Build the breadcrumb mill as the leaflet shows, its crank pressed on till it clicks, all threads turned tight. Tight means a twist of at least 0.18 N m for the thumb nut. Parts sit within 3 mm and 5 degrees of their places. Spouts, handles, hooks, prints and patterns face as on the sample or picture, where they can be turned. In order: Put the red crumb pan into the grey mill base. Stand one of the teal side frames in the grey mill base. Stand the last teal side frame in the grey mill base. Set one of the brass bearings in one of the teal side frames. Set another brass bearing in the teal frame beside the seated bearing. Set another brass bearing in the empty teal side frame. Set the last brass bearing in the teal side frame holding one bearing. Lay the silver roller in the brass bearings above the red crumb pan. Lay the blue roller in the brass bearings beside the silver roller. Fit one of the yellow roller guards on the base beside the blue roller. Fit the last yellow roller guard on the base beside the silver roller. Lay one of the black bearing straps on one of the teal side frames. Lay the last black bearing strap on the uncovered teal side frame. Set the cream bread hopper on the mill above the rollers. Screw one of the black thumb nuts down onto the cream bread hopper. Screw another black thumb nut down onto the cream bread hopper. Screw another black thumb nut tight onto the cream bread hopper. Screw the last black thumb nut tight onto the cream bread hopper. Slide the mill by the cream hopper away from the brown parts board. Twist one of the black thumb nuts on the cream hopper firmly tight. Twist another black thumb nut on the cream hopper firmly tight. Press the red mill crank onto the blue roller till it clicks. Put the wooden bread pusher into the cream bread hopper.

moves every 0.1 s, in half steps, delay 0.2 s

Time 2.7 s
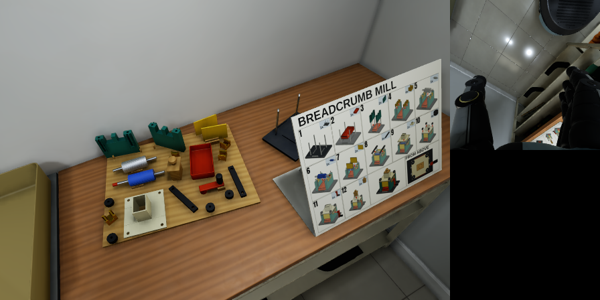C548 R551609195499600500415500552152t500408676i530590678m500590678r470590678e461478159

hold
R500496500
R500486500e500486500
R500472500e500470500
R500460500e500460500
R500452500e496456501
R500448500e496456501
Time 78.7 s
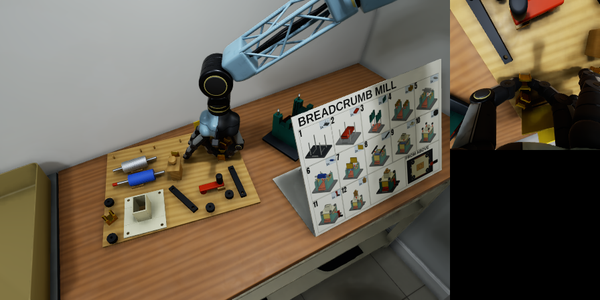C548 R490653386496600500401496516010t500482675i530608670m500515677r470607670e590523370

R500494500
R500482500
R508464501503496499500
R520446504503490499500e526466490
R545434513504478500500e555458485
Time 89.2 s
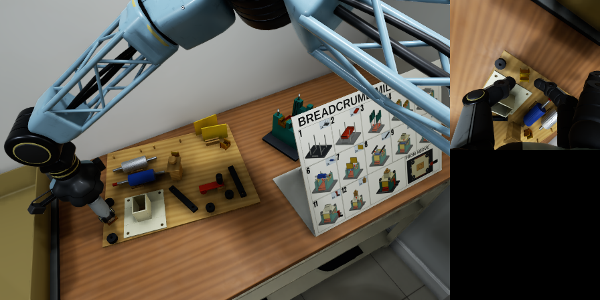C548 R412645334497600503426496568037t500468676i530622659m500529678r470624657e515519341

hold
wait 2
R501508503
R500520504
R500530504
R501534503e494526504
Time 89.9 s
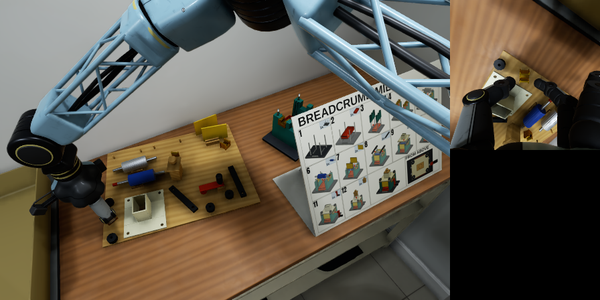C548 R412647335497600503426496567037t500468676i530622659m500529678r470624657e514521341

R502528501e496524505
R502518501
hold
hold
hold
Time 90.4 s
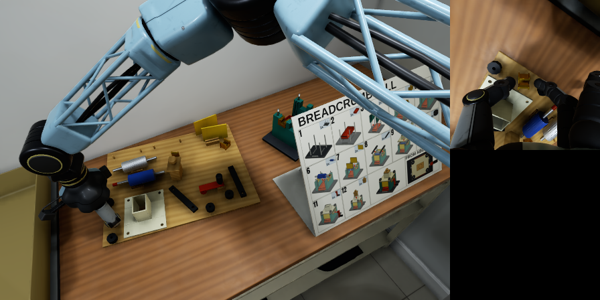C548 R412653335497600503426496567037t500468676i530622659m500529678r470624657e513525342

Rt500502500i500502498m500497500
R500500500t500505500m500494500
Rt500505500
Rt500505500i500503497m500494500
Rt500505500m500494500
Rt500505500m500494500
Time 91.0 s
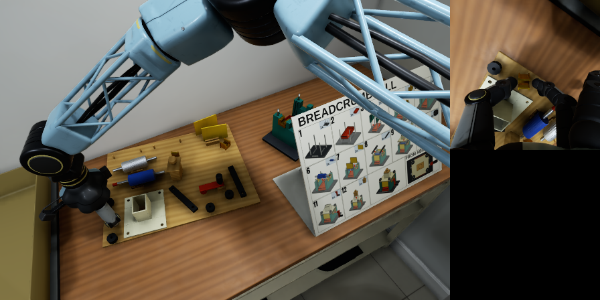C548 R412653335497600503426496567028t500472676i530621660m500524678r470624657e513525342

Rt500505500m500494500
Rt500505500m500494500
Rt500505500m500494500
Rt500503499m500494498
Rt500510496i500501499m500484493r500497502
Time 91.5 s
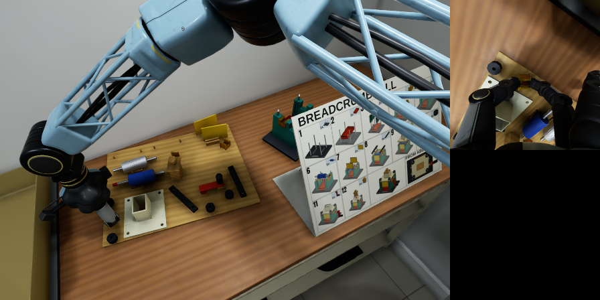C548 R412653335497600503426496567015t500479676i530621660m500516679r470624657e513525342

Rt500516493i500497502m500474487r500493506
Rt500519492i500493505m500472485r500492506
R502500501t500519492i500493505m500472486r500492506
Ri500496503r500492506
R500500500i500499501r500492505
Rr500492505
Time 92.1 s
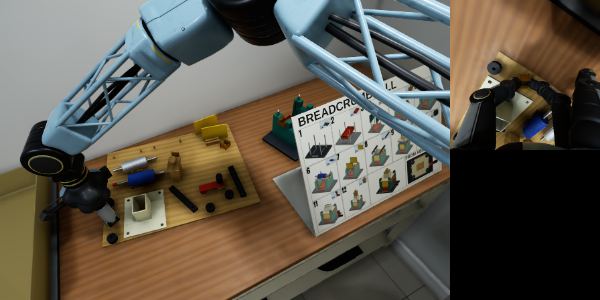C548 R412653335497600503426496567010t500481675i530609670m500514678r470615665e513525342

R500500500i500501499r500492505
Rr500492505
R500498500r500492505
R500490500i500497502r500492504
R502476501i500495503
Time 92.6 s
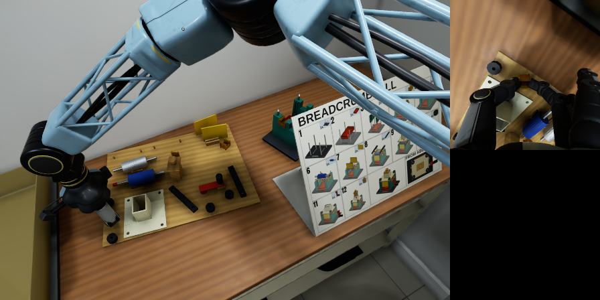C548 R412653335497600503426496567010t500481675i530608670m500514678r470602673e513525342

R505452502
R513432506500496500500i500498501r500497501
R535420515498488499500i500498501e548450519
R559420526497482501500e575446533
R589436541497474503500e599448544
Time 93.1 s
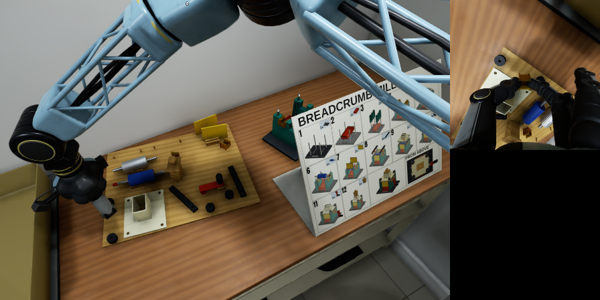C548 R414642336496600503425495566010t500481675i530603673m500514678r470596676e516518342

R610454548495468502500i500498501e613458550
R618474554493464501500e619474552
R622486556493462501500e621486549
R622492556494462499500e620494544
R622492556494462499500i500498501e621498538
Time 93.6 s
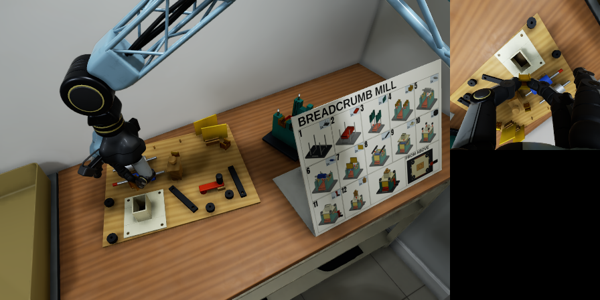C548 R443629349494600497408495539010t500481675i530601674m500514678r470595676e549505355

R622492556494462499500e621504534
R623494554494464499500e619508526
R620492555494464499500e614510520
R620494555495464498500e612512514
R620492555495462498500e608512508
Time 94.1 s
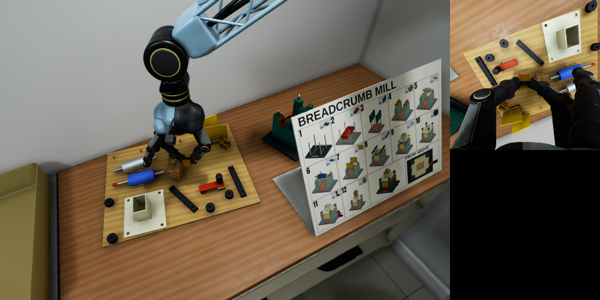C548 R473627362495599491400495509010t500481675i530600675m500514678r470595676e576505362

R620492555495462498500e606514503
R620492555495464498500e599514498
R620494555493464497500e590512494
R618492554493464495500e583510491
R618492554495464496500e580510487
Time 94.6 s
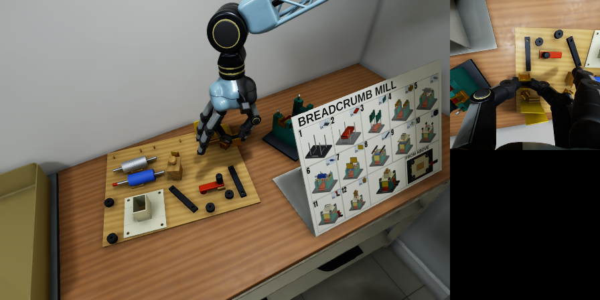C548 R505624377499599485404495474010t500481675i530600675m500514678r470595676e606508364

R616494553495464496500e574510485
R613496552495464496500e566508485
R596498545497470497500e552506486
R579502535498476495500e540506489
R553510523500484496500
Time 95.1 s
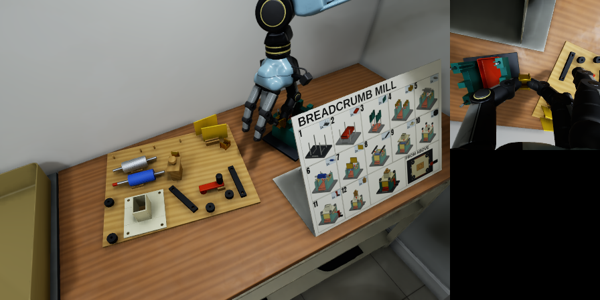C548 R539623392507598482419495442010t500481675i530600675m500514678r470595676e631511359

R530516516499490497500
R512518507
R503514503501498498500
R500508500
hold
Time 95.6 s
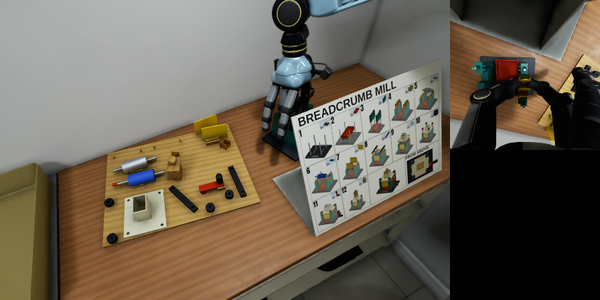C548 R547626395511598481424496435010t500481675i530600675m500514678r470595676e634513359

hold
hold
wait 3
R500500500499500502500
R500500500497500503500
R500502500496500505500
